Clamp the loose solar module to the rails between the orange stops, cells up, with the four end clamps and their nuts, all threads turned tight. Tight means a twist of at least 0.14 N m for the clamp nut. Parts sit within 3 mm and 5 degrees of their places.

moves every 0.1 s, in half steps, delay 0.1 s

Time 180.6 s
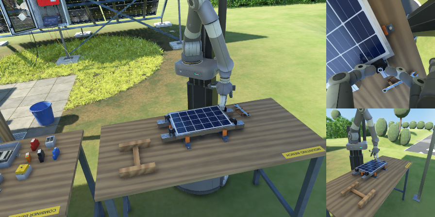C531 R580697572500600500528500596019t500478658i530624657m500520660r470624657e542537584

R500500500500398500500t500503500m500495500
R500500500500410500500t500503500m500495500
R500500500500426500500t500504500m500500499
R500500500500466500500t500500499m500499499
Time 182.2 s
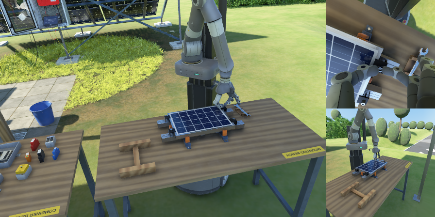C531 R580697572500600500595500531007t500483657i530602673m500514659r470602673e551534588

R498500500500608500500
R498502500500608500500
R498502500500608500500t500503499i500500499r500498501
R498500500500600500500t500501500m500496499r500499500
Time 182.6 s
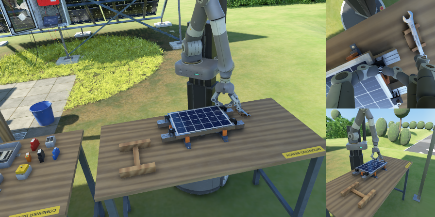C531 R580697571500600500591500460007t500483657i530598676m500514660r470599675e556534591

R499500502500580500500t500500501i500501500m500499500r500501500
R499502502500552498500t500498500i500501500m500501500r500501499
R499502502500522500500t500497500m500503500
R498502500500504500500t500495500m500504500
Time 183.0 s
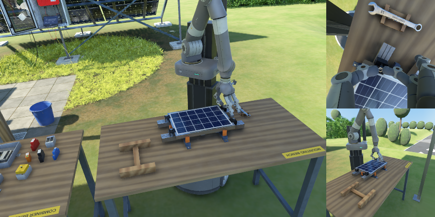C531 R580696571500600500552500414008t500483657i530599675m500515660r470599675e560533593

Rt500494500i500507496m500506500r500508496
Ri500515491m500506500r500515491
Rt500497501i500520487m500504500r500516490
Ri500518487r500515489
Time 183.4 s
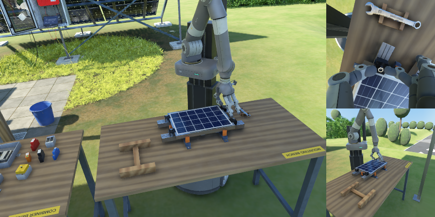C531 R580697571500600500550500413019t500478657i530604672m500520660r470605671e560533593

R500498500500492500500i500510492r500513490
R500498500500476500500i500507494
R500500500500448500500i500504496r500506495
R500500500500416500500i500504497
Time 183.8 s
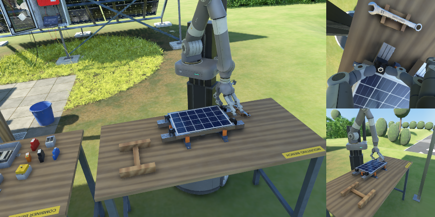C531 R580697571500600500557500418023t500476658i530621660m500522660r470622659e559533593

R500500500500398500500
R498500500500392500500
R498500500500392500500
R500500500500392500500
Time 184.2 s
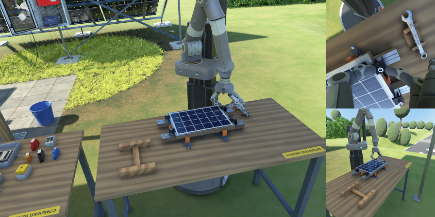C531 R580697571500600500599500487023t500476658i530625657m500522660r470624657e553534589

R500500500500392500500
R500500500500392500500
R500500500500392500500
R500500500500392500500
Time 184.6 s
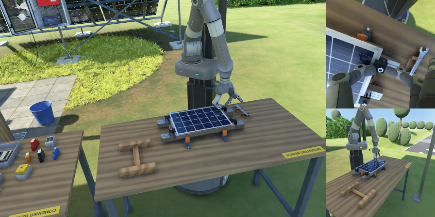C531 R580697572500600500583500556023t500476658i530625657m500522660r470624657e547535586

R500500500500392500500t500505500m500495500
R500500500500392500500e478508485
R500500500500394500500m500495500
R500500500500396500500t500504500m500495500
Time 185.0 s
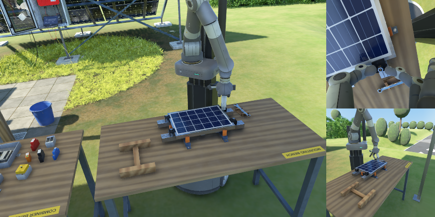C531 R580697571500600500514500599017t500479658i530625657m500519660r470624657e541537582

R500500498500404500500t500503500m500495500
R500500500500420500500t500503500m500495500
R500500500498452500500t500499499m500499499
R500500500498498500500t500500498i500498502m500497497r500498502
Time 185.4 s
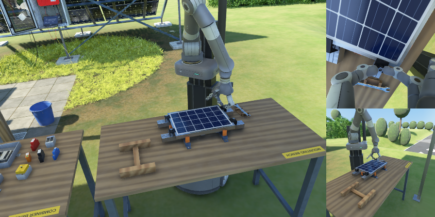C531 R580697571500600500445500583010t500482658i530625657m500515661r470624657e535540579

R500500500500542500500t500502498i500494505m500494496r500493506
R500498500500576500500t500504498i500493506m500492496
R500498500500598500500i500492506m500493497r500492506
R502500500500604500500i500492506m500493497r500492506
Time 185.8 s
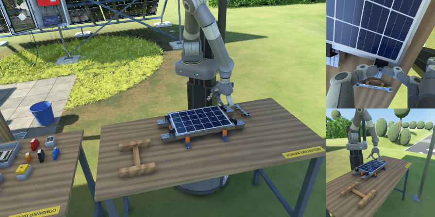C531 R580697572500600500475500597008t500482657i530619662m500514659r470619662e539538581

R501500498500604500500t500504498i500492506m500493497r500492506
R500500498500606500500i500492505r500492505
R500502500500608500500t500503499i500492505r500492505
R500502500500610500500i500492505r500492505
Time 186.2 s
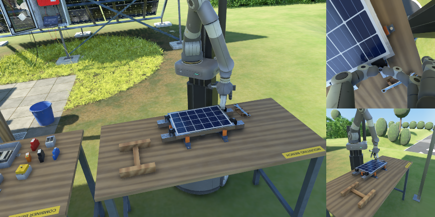C531 R580696572500600500544500590007t500483657i530611668m500514659r470611668e544536584

R500502500500608500500i500492505r500492505
R498502500500608500500i500492505r500492505
R498502500500608500500i500494503r500494503
R498502500500608500500
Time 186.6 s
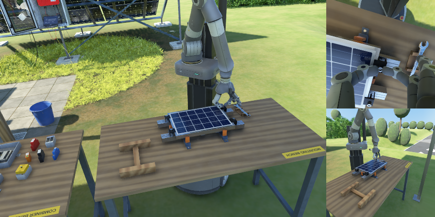C531 R580697571500600500596500527007t500483657i530602673m500514659r470601674e550535587

R498502500500608500500
R498502500500610500500i500497501r500497501
R498502500500604500500t500502500i500498501m500495498r500498501
R499502502500586500500t500501500i500501500m500499500r500501500
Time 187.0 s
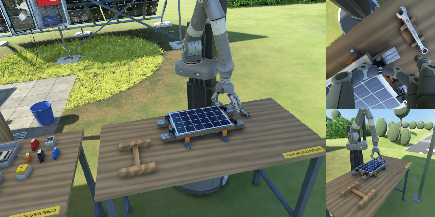C531 R580697571499600500584500447007t500483657i530598675m500514659r470597675e556533591

R499502502500562498500t500499500m500501500
R499502502500532500500t500497500m500503500
Rt500496500m500504500
Rt500493501i500503498m500506500r500503498
